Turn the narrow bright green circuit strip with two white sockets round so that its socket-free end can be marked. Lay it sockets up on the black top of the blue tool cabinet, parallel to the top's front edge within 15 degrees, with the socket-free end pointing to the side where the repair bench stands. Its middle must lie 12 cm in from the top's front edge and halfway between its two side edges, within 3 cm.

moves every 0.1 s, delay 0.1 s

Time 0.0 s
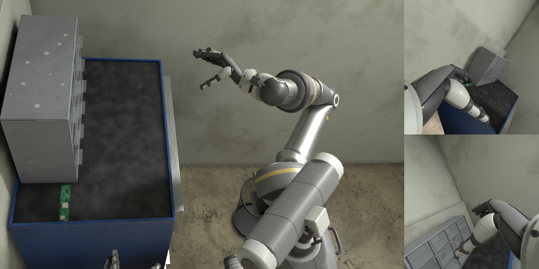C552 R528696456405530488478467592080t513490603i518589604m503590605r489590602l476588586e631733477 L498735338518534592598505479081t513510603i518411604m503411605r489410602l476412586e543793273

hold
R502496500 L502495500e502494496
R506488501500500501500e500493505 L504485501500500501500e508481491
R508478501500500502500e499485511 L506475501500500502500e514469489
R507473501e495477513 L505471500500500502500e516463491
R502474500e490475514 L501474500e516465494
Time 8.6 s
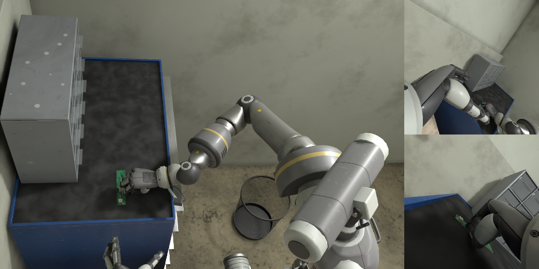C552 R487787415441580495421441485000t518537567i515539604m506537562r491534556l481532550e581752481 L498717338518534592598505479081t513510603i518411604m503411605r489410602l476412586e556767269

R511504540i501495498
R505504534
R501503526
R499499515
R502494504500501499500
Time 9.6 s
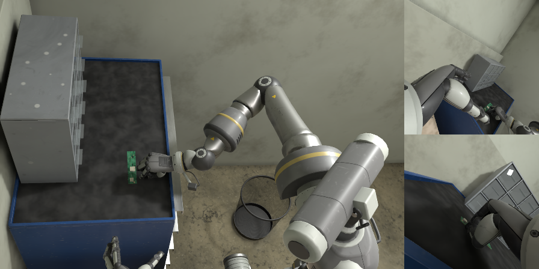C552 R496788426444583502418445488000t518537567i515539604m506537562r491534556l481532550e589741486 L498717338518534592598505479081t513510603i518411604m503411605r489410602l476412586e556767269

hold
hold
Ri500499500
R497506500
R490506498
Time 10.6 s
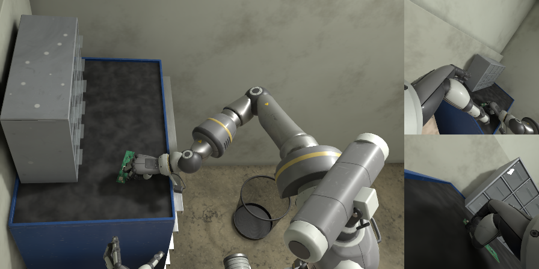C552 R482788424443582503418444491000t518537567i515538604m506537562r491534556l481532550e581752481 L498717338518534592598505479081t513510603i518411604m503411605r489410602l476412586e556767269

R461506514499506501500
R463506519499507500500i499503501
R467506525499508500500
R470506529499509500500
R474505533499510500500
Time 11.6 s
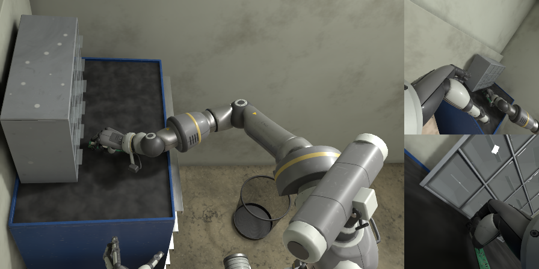C552 R458788453446583517420444521000t518537567i514543605m506537562r491534556l481532550e571758475 L498717338518534592598505479081t513510603i518411604m503411605r489410602l476412586e556767269

R509504542499512498500i500498499
R514504540499512498500i500497499
R519504536498512498500i500498499
R524504533498512498500
R528504529498512498500
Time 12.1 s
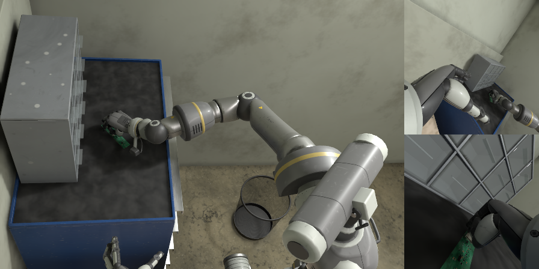C552 R466788473453584525425446539000t518537567i514544606m506537562r491534556l481532550e578751481 L498717338518534592598505479081t513510603i518411604m503411605r489410602l476412586e556767269

R529504523498511498500i501495499
R525504516498508498500
R519504511499506498500
R511504506
Ri501492498
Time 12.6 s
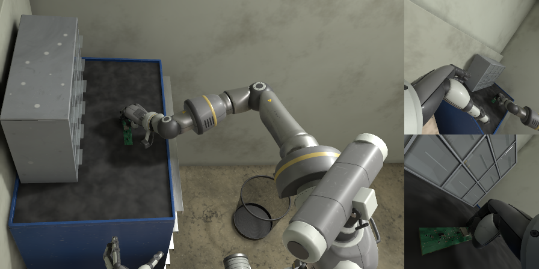C552 R477788480458586529430449549000t518537567i514545606m506537562r491534556l481532550e584745484 L498717338518534592598505479081t513510603i518411604m503411605r489410602l476412586e556767269

hold
Ri501491497
R501503501i501491497
R499497501i501491497
R498489500i501491497
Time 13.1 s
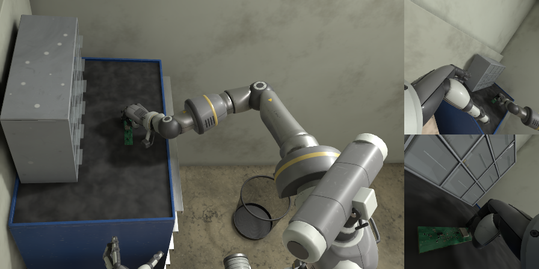C552 R477787480458586529430449550000t518537567i515539604m506537562r491534556l481532550e584745484 L498717338518534592598505479081t513510603i518411604m503411605r489410602l476412586e556767269

R503478497501497501500i501493497
R511469493503493502500i500499500
R522467488503492501500i500502501
R529470485503493501500 L500500500
R533474482503494500500i499503501
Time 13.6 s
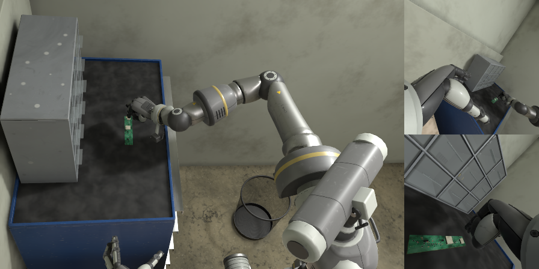C552 R485773476454584529426446540000t518537567i515537604m506537562r491534556l481532550e592730488 L498717338518534592598505479081t513510603i518411604m503411605r489410602l476412586e556767269

R535477481502495500500i499502501
R531482483501496500500e522467499
R524487487501497500500e517477498
R513494494i500501500e510488499
R504499498
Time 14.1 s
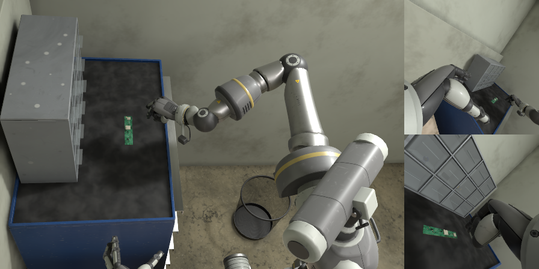C552 R499764468452583528424444534000t518537567i515539604m506537562r491534556l481532550e602714487 L498717338518534592598505479081t513510603i518411604m503411605r489410602l476412586e556767269

hold
Ri500499500
Ri500501500
Rt500500507i499508503m499500504r500499500
Rt498493525i499523504m499501517r500498511l501499504
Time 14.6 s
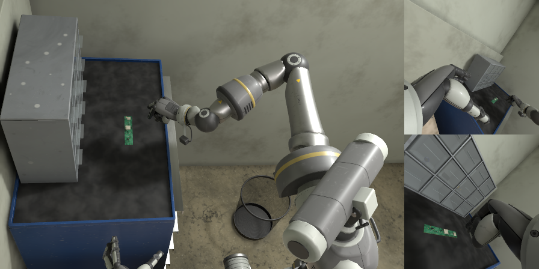C552 R499764468452583528424444534000t518537569i515540605m505537563r491534556l481532550e602714487 L498717338518534592598505479081t513510603i518411604m503411605r489410602l476412586e556767269

Rt496472536i500539502m498518535r499509533l500501522
Rt496457528i502539498m498546537r498534545l497521539
Rt497461513i504525497m499545525r498555533l494550532
Rt499475500i503516496m500532507r499543514l495551514
Rm500516500l498535497
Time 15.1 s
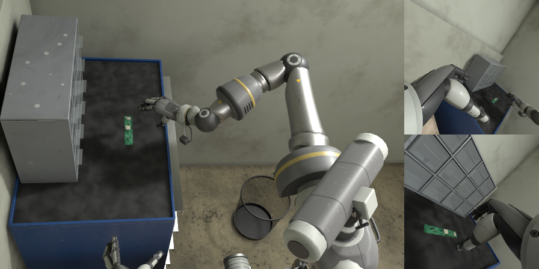C552 R499764468452583528424445534076t513493604i517583606m503581606r489580604l476573591e602714487 L498717338518534592598505479081t513510603i518411604m503411605r489410602l476412586e556767269

Rr500511498l501513495
Rm500505500r500507499
Rl500503499
Rl500501500
hold
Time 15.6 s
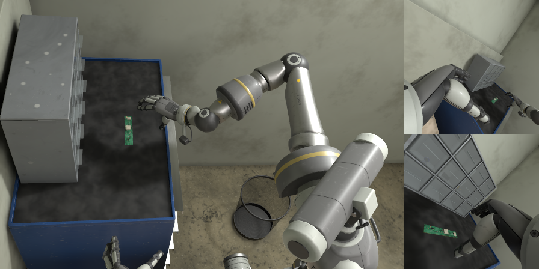C552 R499764468452583528424445534080t513490603i517585605m503590605r489590602l477587586e602714487 L498717338518534592598505479081t513510603i518411604m503411605r489410602l476412586e556767269

Rl500501500
hold
hold
hold
hold
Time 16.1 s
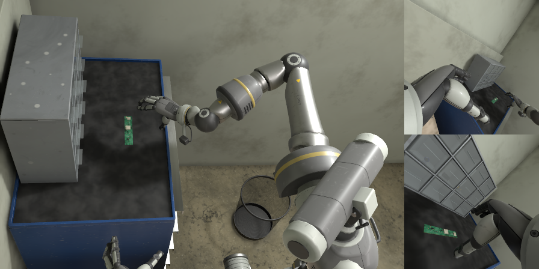C552 R499764468452583528424445534080t513490603i517585605m503590605r489590602l477587586e602714487 L498717338518534592598505479081t513510603i518411604m503411605r489410602l476412586e556767269

hold
hold
hold
hold
hold
